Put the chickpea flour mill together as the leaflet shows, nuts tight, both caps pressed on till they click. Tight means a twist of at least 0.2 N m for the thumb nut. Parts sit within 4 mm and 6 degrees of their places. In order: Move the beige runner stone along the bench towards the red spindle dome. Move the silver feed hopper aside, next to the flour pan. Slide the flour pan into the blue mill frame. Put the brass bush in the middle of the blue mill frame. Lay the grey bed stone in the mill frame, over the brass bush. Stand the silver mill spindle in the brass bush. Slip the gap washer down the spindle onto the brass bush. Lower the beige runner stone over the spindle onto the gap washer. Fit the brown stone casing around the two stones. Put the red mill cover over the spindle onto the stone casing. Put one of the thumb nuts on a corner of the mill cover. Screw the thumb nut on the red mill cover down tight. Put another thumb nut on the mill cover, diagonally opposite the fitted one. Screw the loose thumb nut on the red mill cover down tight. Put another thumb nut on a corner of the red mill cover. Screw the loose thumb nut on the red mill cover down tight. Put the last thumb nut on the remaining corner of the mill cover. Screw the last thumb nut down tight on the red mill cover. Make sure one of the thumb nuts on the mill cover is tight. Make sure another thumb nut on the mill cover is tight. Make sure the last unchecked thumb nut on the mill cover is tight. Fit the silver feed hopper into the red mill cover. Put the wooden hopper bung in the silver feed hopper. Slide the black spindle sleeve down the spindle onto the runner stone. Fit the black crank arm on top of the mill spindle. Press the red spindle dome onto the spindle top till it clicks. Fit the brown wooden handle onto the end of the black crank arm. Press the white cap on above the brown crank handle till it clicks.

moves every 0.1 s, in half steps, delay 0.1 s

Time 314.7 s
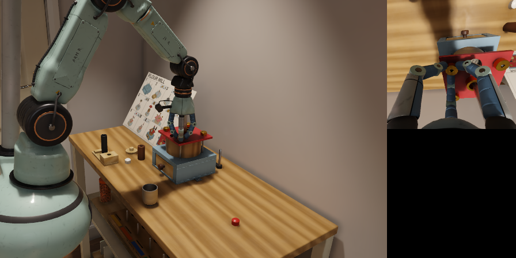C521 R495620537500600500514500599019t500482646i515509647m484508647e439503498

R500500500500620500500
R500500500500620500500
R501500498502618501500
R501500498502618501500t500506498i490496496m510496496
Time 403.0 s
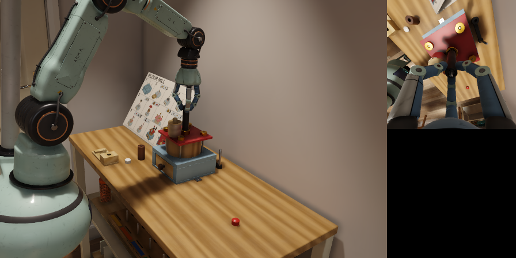C521 R498599554498600499591501459018t500483646i515508646m485509646e438504502

R500504500
R500504500
R500504500
hold
R503502500
R503500502i485490491m517492491
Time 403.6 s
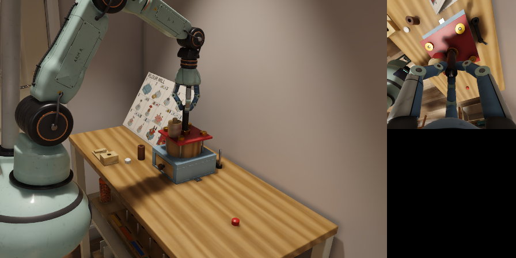C521 R498599554498600499591501459018t500483646i515508646m485509646e438504502

hold
R502500501
R504498501
R503500500
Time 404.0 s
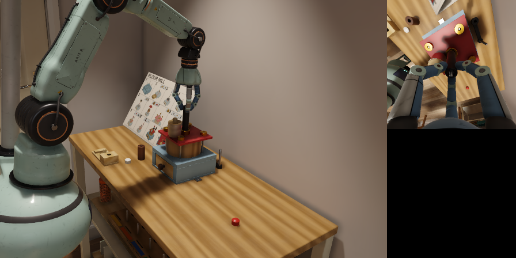C521 R498599555498600499591501459018t500483646i515508646m485509646e439505502

R500504500
R500504500
R500504500
hold
R502502501
R504500498
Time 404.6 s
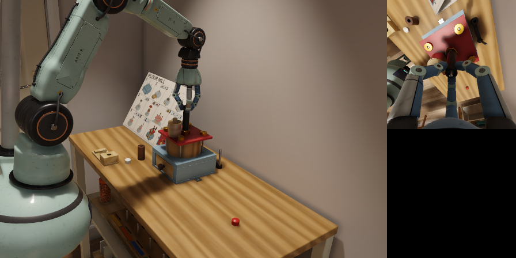C521 R499599555498600499591501459018t500483646i515508646m485509646e439505502

hold
R500500497
R500498497
R500500500
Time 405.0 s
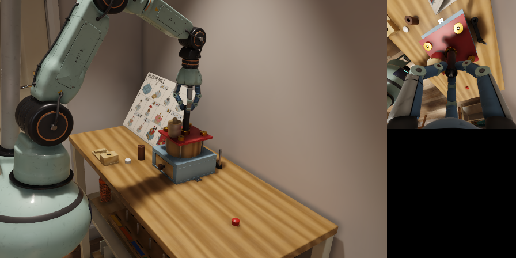C521 R499599554498600499591501459018t500483646i515508646m485509646e439505502

R500504500
hold
R500504500
hold
R498502499m516491491
R498500496
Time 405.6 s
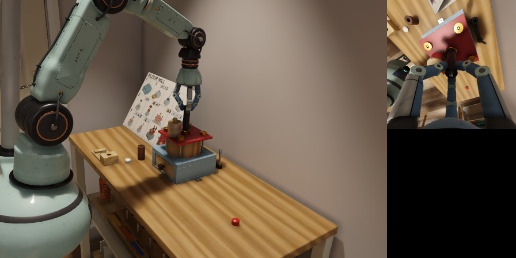C521 R499599554498600499591501459018t500483646i515508646m485509646e439505502

hold
R498500499
R496498499
R497500498
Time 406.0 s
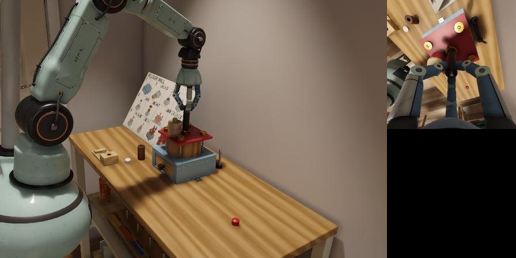C521 R499599554498600499591501459018t500483646i515508646m485509646e439504501

R498502499
R500504500
R500506500
R502504501
hold
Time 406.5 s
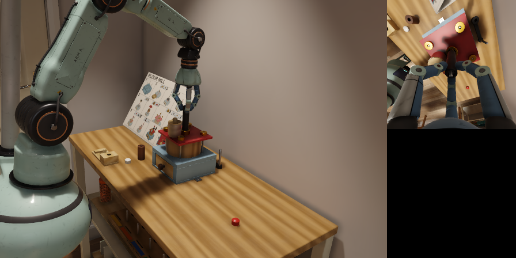C521 R498599554498600499591501459018t500483646i515508646m485509646e438504501

R500500500
R497500500
hold
R498498503
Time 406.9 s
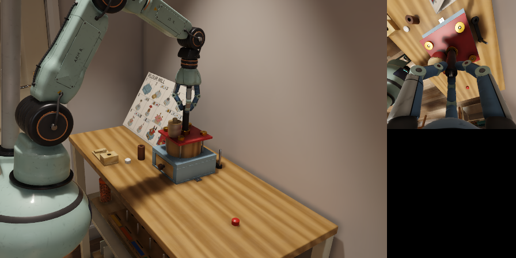C521 R498599554498600499591501459018t500483646i515508646m485509646e438504501

hold
R500502500
hold
R498504499
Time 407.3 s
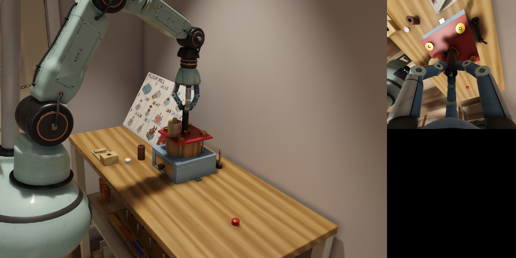C521 R498599554498600499591501459018t500483646i515508646m485509646e438504501

R500504500
hold
R500504500
R498504499
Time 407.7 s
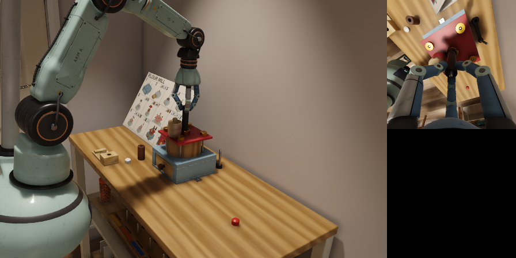C521 R498599554498600499591501459018t500483646i515508646m485509646e438504501

hold
hold
Ri484491491m516490491
hold
R502500504
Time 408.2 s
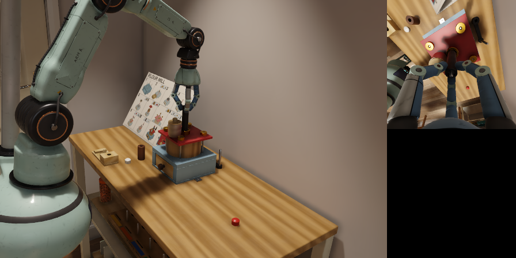C521 R498599554498600499591501459018t500483646i515508646m485509646e438504501

hold
hold
R500498500
R500500503
R500502503
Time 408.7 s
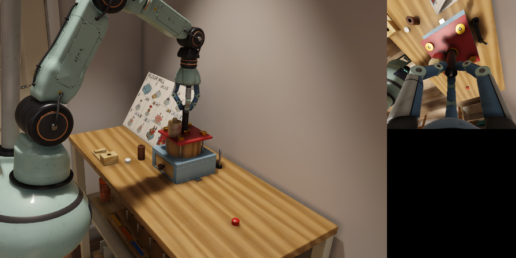C521 R498599554498600499591501459018t500483646i514508646m485508646e438504502

R500504500
R500504500
R500504500
R500504497
R500502500
R502500501
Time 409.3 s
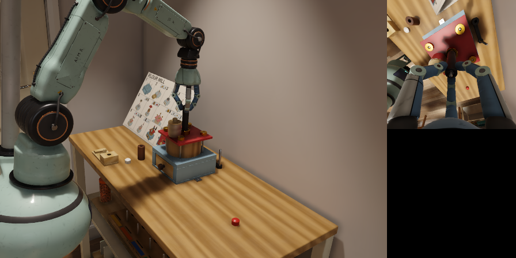C521 R498599555498600499591501459018t500483646i514508646m485508646e438505502

R502502501i485490491m517492491
R502504501
hold
R500504500
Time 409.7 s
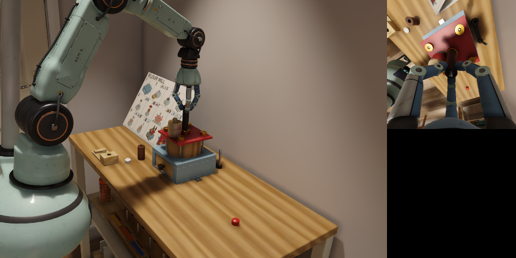C521 R498599555498600499591501459018t500483646i514508646m485509646e439505502

hold
R504502501
R502502501
R500502500
R498500499
R498502499
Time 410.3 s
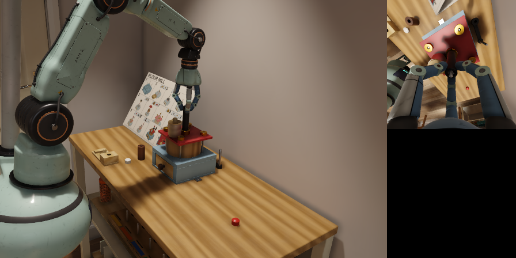C521 R498600555498600499591501459018t500483646i514508646m485509646e439505502

R500504500
R500504500
R500504500
R500504500
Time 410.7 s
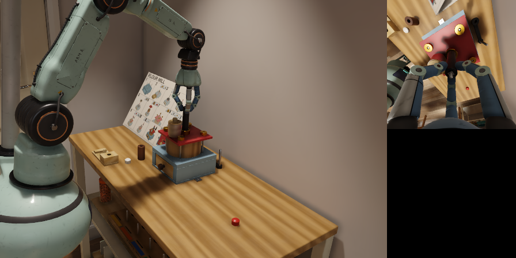C521 R498600555498600499591501459018t500483646i514508646m485509646e439505502

R500504500
R500504500
R500504500
R500504500
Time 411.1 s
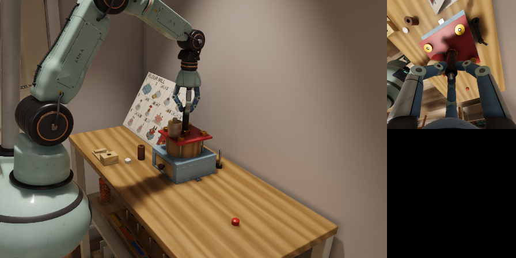C521 R498601555498600499591501459018t500483646i514508646m485509646e439505502

R500504500
R500504500
R500504500
R500504500
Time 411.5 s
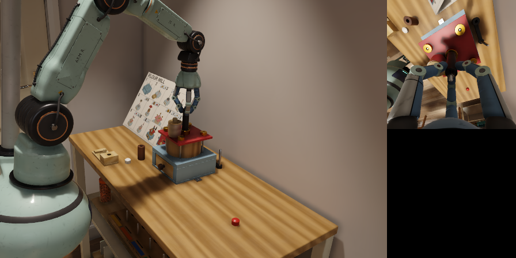C521 R498602555498600499591501459018t500483646i514508646m485509646e439505503

R500504500
R500504500
R500504500
R500504500
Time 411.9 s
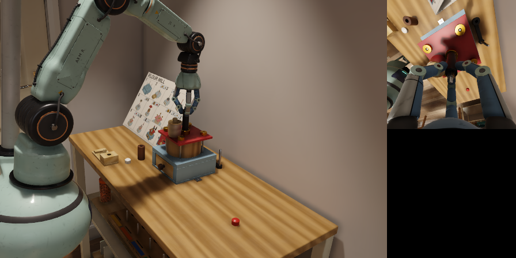C521 R498603555498600499591501459018t500483646i514508646m485509646e440505503

R500504500
R500506500
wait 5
R500504500
hold
hold
hold
hold
R500500500
hold
hold
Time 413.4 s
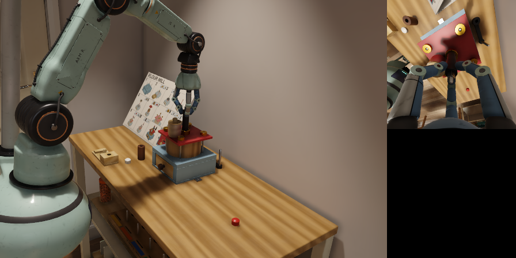C521 R498603555498600499591501459018t500483646i514508646m485509646e440505503

hold
hold
R500502500
R500506500
R500510500
R500500500
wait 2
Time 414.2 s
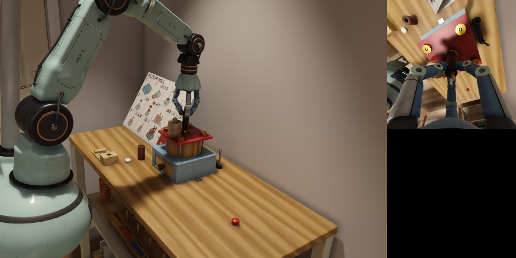C521 R498604555498600499591501459018t500483646i514508646m485509646e440506503

hold
hold
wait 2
R502500501
R503502502
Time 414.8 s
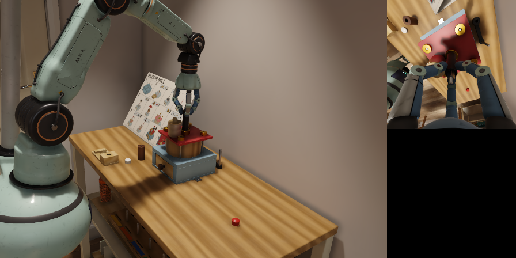C521 R498603555498600499591501459018t500483646i514508646m485509646e440505503

R500502503
hold
R497500500
R496500499
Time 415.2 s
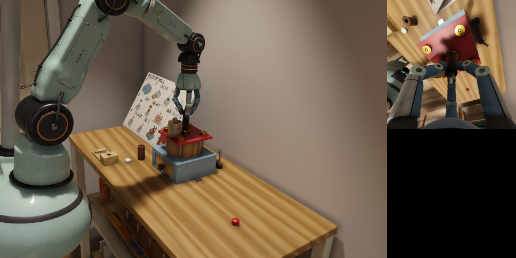C521 R498604555498600499591501459018t500483646i514508646m485509646e440506503

hold
R500500497
R501500496
hold
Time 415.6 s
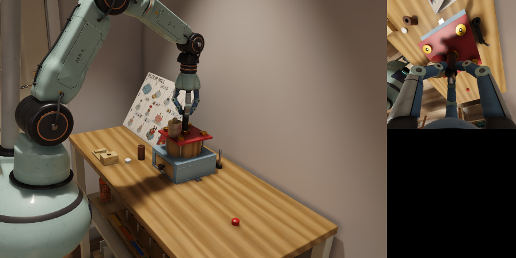C521 R498604555498600499591501459018t500483646i514508646m485509646e440505503

R501500498
R503500500
R504500501
R503500502
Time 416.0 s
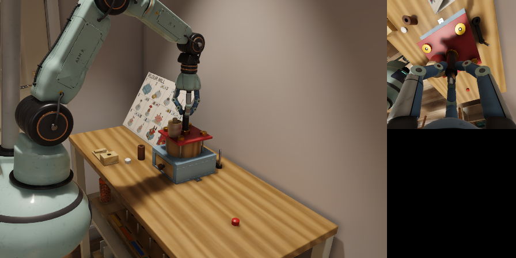C521 R498604554498600499591501459018t500483646i514508646m485509646e440505503

hold
R500500503
R499500502
R497500500
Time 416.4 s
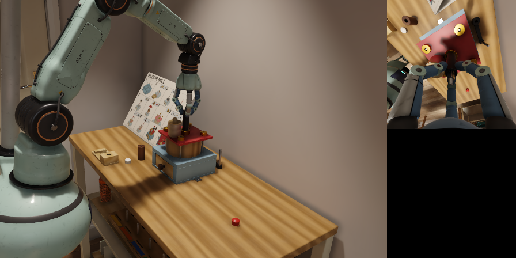C521 R499604555498600499591501459018t500483646i514508646m485509646e440506503

hold
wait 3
R498502499
R498506499
R500508500
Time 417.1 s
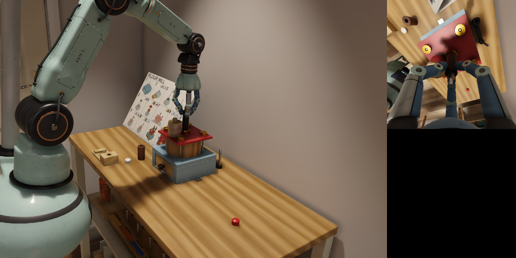C521 R498604555498600499591501459018t500483646i514508646m485509646e440506503

R502510501t500512495i486490492m517490491
R500510500
R500510500
R500508500
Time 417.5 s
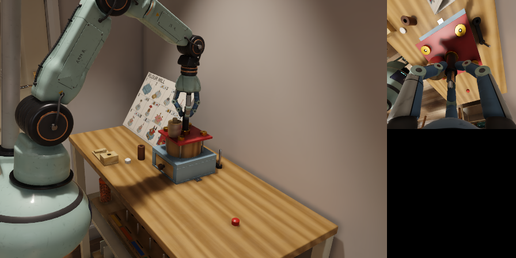C521 R498606555498600499591501459018t500482646i515508646m485508646e440506504

R500506500
hold
R500500500
hold
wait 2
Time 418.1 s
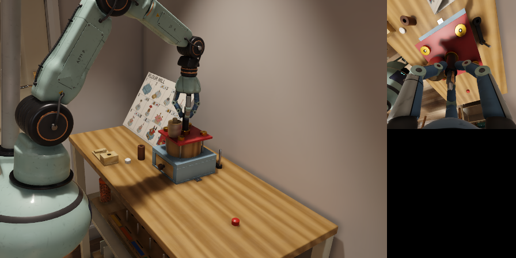C521 R498606555498600499591501459018t500482647i515507646m485508646e441506504

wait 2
Rt500511495i488493494m513493493
Rt500504499i495497498m505497498
Rt500499500i501500500m499500500
Rt500497500i503501500m498501500
Rt500495500i504502500m496502500
Rt500493500i507504500m493504500
Rt500495500i505504500
Rm496502500
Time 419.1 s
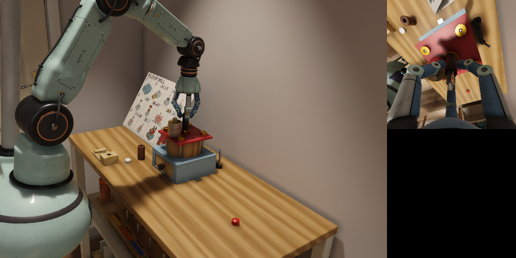C521 R498607555498600499591501459029t500476647i519510646m481511647e441506504

Rm499501500
hold
hold
R500484500t500495500i504503500m496503500
R503462502
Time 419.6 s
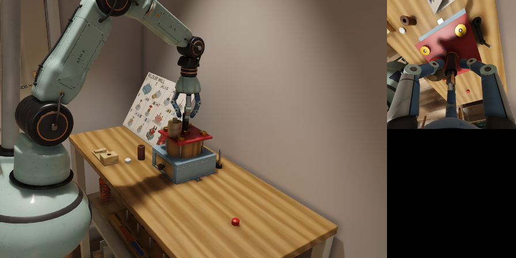C521 R498607555498600499591501459036t500474647i523513646m477513647e441506504

R515436517499502502500
R530420536495502504500
R551436565492504507500
R568470585491506508500
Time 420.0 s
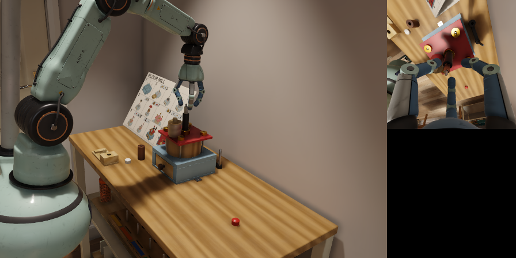C521 R501596557498600499591502458045t500469647i526515646m474515647e441507505

R573514589491506508500
R567552580492504507500
R547590557495502504500
R527616531499502502500
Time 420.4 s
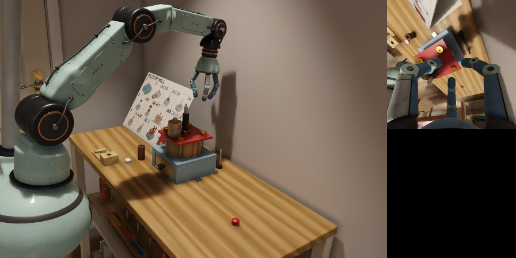C521 R516594576491599492589505455046t500469647i527515646m473516647e458529522

R515624517
R511626511
R510622510
R509610507
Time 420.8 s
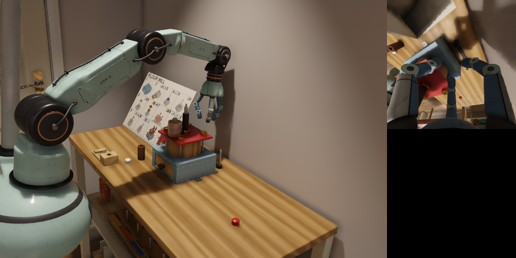C521 R520620581489599491589505454046t500469647i527515646m473516647e464544528

R506582505
R505550504
R502524501
R502508501
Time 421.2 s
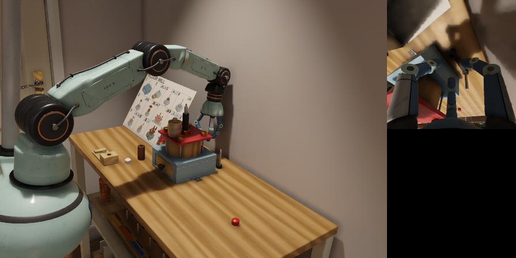C521 R522638582490599491589505454046t500469647i527515646m473516647e467552531

hold
hold
hold
R498514499
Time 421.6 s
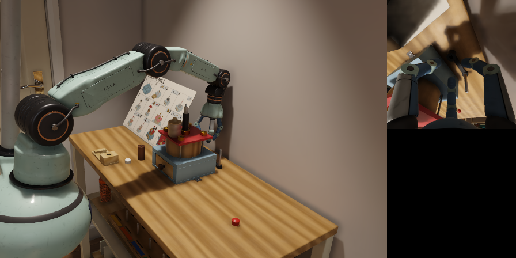C521 R522639582490599491589505454046t500469647i527515646m473516647e467553531

R498528496
R496542495
R495548494
R495550494
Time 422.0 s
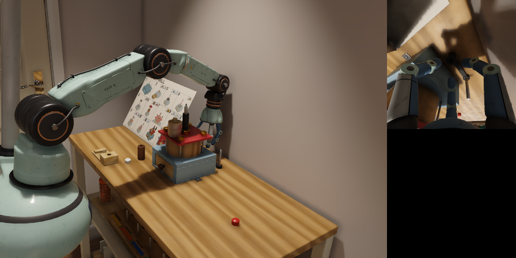C521 R522646581490599491589505454046t500469647i527515646m473516647e468554531

R496544495
R496538495
R497530498
R498516499
